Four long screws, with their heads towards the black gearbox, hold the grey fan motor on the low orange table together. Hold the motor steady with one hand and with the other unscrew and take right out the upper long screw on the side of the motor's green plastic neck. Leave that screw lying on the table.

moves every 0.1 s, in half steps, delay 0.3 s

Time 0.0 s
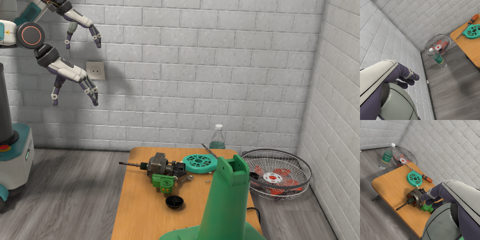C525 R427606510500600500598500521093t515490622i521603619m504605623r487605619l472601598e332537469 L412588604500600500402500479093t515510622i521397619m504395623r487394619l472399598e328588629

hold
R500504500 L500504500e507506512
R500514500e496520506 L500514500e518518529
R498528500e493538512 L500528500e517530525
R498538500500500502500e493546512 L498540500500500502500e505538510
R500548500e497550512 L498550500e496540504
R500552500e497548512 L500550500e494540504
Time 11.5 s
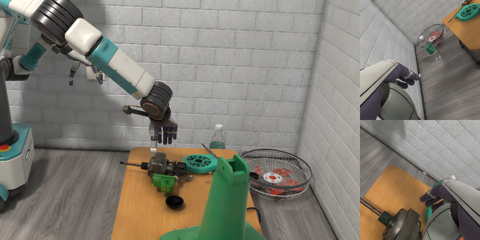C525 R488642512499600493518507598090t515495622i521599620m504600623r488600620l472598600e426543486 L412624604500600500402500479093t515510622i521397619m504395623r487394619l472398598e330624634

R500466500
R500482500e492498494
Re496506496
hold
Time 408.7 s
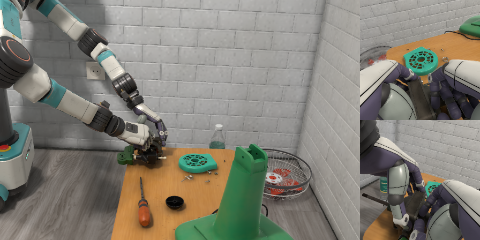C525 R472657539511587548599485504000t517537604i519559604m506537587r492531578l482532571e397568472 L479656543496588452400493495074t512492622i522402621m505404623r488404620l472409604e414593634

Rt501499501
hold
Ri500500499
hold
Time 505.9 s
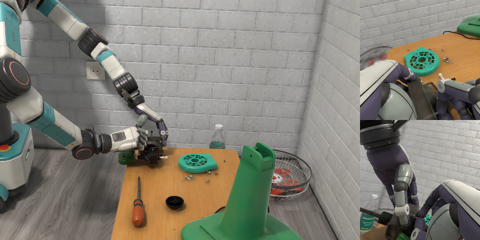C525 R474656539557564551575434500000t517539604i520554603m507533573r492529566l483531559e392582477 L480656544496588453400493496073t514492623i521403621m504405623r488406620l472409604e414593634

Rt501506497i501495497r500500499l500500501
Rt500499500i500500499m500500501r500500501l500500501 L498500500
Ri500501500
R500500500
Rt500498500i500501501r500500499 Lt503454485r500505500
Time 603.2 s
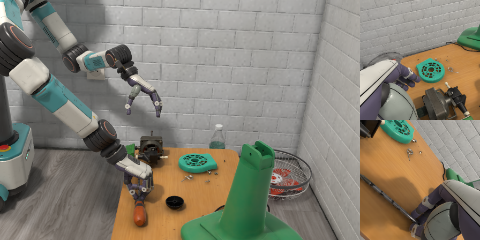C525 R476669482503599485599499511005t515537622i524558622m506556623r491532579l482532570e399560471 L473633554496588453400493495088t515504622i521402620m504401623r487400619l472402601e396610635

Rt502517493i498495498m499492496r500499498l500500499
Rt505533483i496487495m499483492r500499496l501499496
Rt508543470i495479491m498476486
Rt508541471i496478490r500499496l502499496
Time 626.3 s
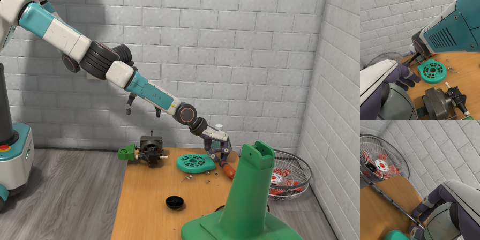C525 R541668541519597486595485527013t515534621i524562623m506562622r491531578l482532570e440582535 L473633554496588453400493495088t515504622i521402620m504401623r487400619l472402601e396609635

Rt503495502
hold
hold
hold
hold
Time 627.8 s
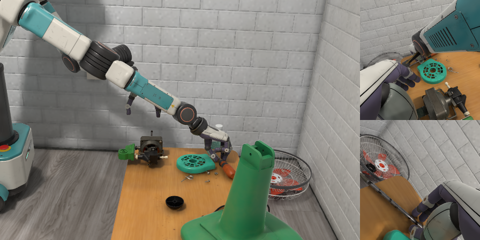C525 R541668541520597486595485527013t515534622i524562623m506562622r491531578l482532570e440582535 L473633554496588453400493495088t515504622i521402620m504401623r487400619l472402601e396609635

Re502498494
hold
hold
hold
Rt502495501
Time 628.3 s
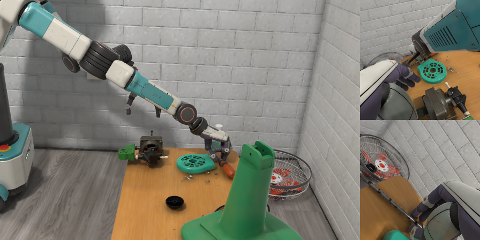C525 R541668541519597486595485527013t515534622i524562623m506562622r491531578l482532570e441582535 L473633554496588453400493495088t515504622i521402620m504401623r487400619l472402601e396609635

hold
hold
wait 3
Rt501495501
hold
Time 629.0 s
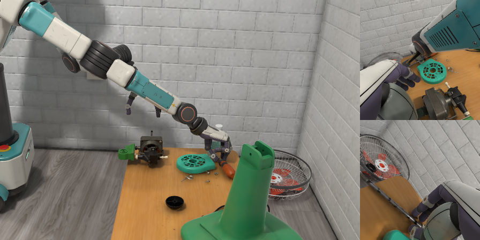C525 R541668541519597486595485527013t515533622i524562623m506562622r491531578l482532570e441581534 L473633554496588453400493495088t515504622i521402620m504401623r487400619l472402601e396610635

hold
hold
hold
hold
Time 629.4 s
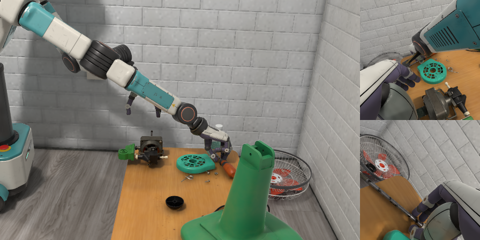C525 R541668541519597486595485527013t515533622i524562623m506562622r491531578l482532570e441581534 L473633554496588453400493495088t515504622i521402620m504401623r487400619l472402601e396610635

hold
hold
hold
hold
Rt501495502
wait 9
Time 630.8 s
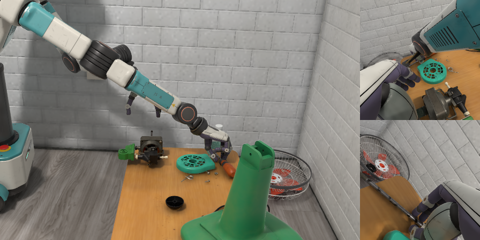C525 R541668541519597486595485527013t515533622i524562623m506562622r491531578l482532570e441581534 L473633554496588453400493495088t515504622i521402620m504401623r487400619l472402601e396610635

hold
hold
hold
hold
hold
hold
Rt501495501
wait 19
Rt500496502
hold
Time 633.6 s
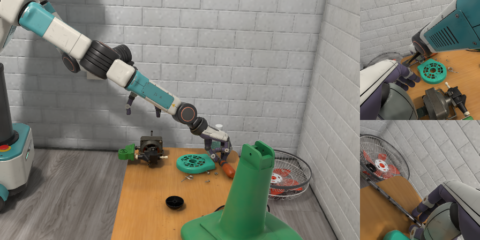C525 R541668541519597486595485527013t515534622i524562623m506562622r491531578l482532570e441581534 L473633554496588453400493495088t515504622i521402620m504401623r487400619l472402601e396610635

hold
hold
Rt501496501
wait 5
R498502500
R500498500t501496500
hold
R498498500
hold
hold
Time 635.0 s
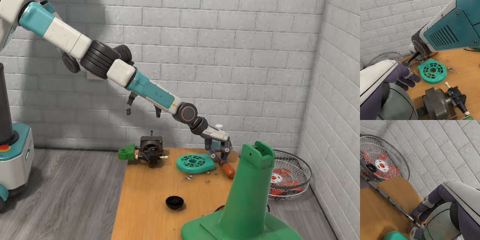C525 R541668541519597486595485527015t515532622i524562623m506562622r491531578l482532570e441581534 L473633554496588453400493495088t515504622i521402620m504401623r487400619l472402601e396610635

Rt500502500
Rt499503500
hold
hold
Rt500501500
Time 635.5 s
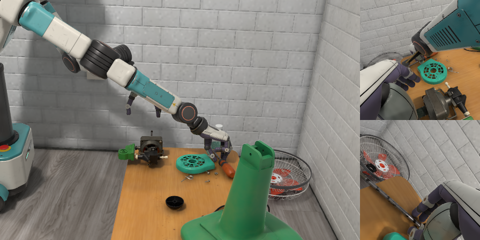C525 R541668541519597486595485527016t516531622i524562623m506562622r491531578l482532570e441581534 L473633554496588453400493495088t515504622i521402620m504401623r487400619l472402601e396610635

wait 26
R500494500
R500490500
R500480500
R498474500e508468466
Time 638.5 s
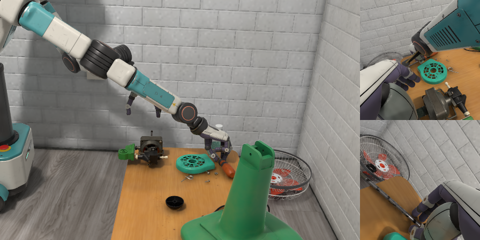C525 R541668541519597486595485527013t515533622i524562623m506562622r491531578l482532570e441581534 L473633554496588453400493495088t515504622i521402620m504401623r487400619l472402601e396610635

R494470498502500500500e504466460
R490468495502500502500e499468450
R477462487504504504500
R461456482506506506500
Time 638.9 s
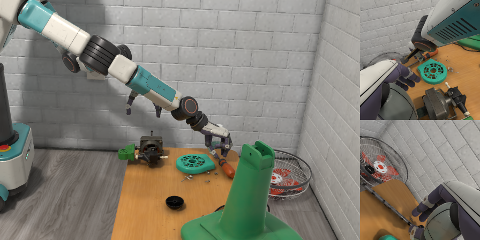C525 R541663541519597487595485527013t515533622i524562623m506562622r491531578l482532570e442575526 L473633554496588453400493495088t515504622i521402620m504401623r487400619l472402601e396609635

R447450475508508508500
R439452475507508510500
R439454475507508510500
R447456477505508510500
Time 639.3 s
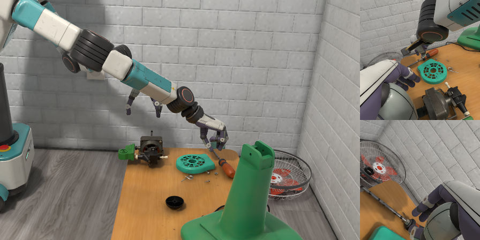C525 R534655538516598489596487523013t515533622i524562623m506562622r491531578l482532570e440569513 L473633554496588453400493495088t515504622i521402620m504401623r487400619l472402601e396610635

R461470484504506508500
R474484491504502506500e489478479
R488492495
hold
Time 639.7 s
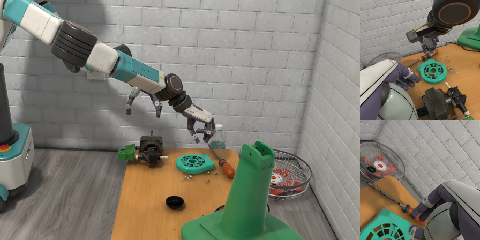C525 R522645533508599492598493517013t515533622i524562623m506562622r491531578l482532570e432561496 L473633554496588453400493495088t515504622i521402620m504401623r487400619l472402601e396610635

hold
hold
hold
hold
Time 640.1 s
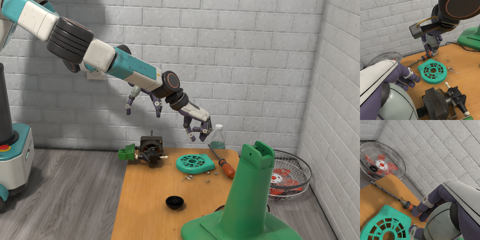C525 R520644532506600494599495516013t515533622i524562623m506562622r491531578l482532570e431558494 L473633554496588453400493495088t515504622i521402620m504401623r487400619l472402601e396609635

hold
R498498500500502500500
hold
hold
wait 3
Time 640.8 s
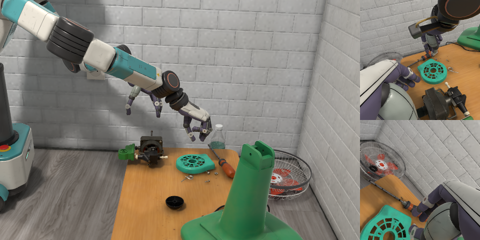C525 R520644532506600494599495515013t515533622i524562623m506562622r491531578l482532570e431558494 L473633554496588453400493495088t515504622i521402620m504401623r487400619l472402601e396609635

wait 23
L494500504
L481500515502500498500e478516503
L466502528e458530506
L454502542504498498500e443536511
L443502555506496500500e429538514
L434502567508494500500e417538516
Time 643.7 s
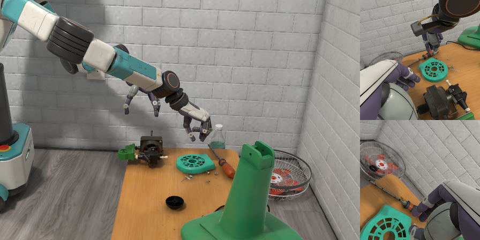C525 R520644532506600494599495515013t515533622i524562623m506562622r491531578l482532570e431558493 L469633557497589454400494495088t515504622i521402620m504401623r487400619l472402601e391613636

L430502576510492501500e411536517
L430500582512492501500e411532515
L434496579512492501500e417524514
L442496569510492501500e429516512
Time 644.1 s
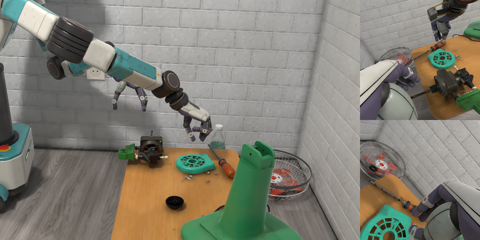C525 R520644532506600494599495515013t515533622i524562623m506562622r491531578l482532570e431558494 L457634569499591458401494491088t515504622i521402620m504401623r487400619l472402601e379619639

L455496554508494502500e445508509
L472498533506496502500e468504502
L487498513
hold
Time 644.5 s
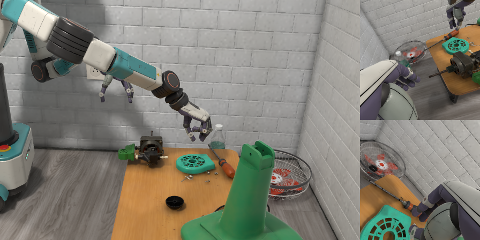C525 R520644532506600494599495515013t515533622i524562623m506562622r491531578l482532570e431558493 L443633587501594465401495484088t515504622i521402620m504401623r487400619l472402601e358625643

hold
L500498500
hold
hold
Rt500498501i500504501m500501501
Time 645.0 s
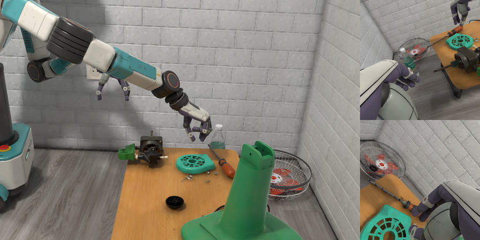C525 R520644532506600494599495515013t515533622i524562623m506562622r491531578l482532570e431558493 L441633589500594466402495483088t515504622i521402620m504401623r487400619l472402601e356625643

Rt500487502i500516501m500509502r499502509l500501502
Rt500472502i499528499m500523503r497515530l498506516
Rt500464499i498531497m499533501r496546542l492530533
Rt500469498i498527495m498532499r496561532l491555529
Rm498522497r498550514l490558512
Rr501534499l496536499
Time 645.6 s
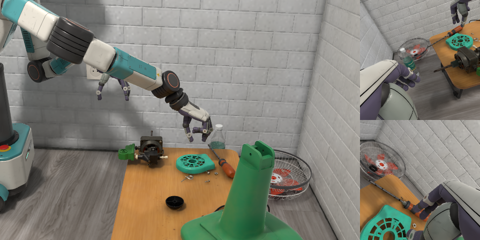C525 R520644532506600494599495515050t515515625i523583624m506577625r490539599l481535580e431558493 L441633589500594466402495483088t515504622i521402620m504401623r487400619l472402601e356625643

Rl500519494
Rm500501500r501509497l501508496
Rl501505497
hold
